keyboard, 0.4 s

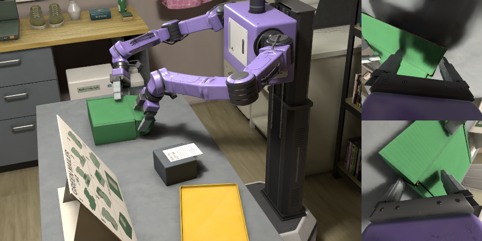R -281 855 1809, 2 77 -64, -21 -62 -75, 94. L -196 855 1643, -46 84 29, 19 41 -89, 94. Base. Camera 923, -2 47 88, 100 5 0

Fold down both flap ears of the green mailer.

R> d1 L> r10 k2
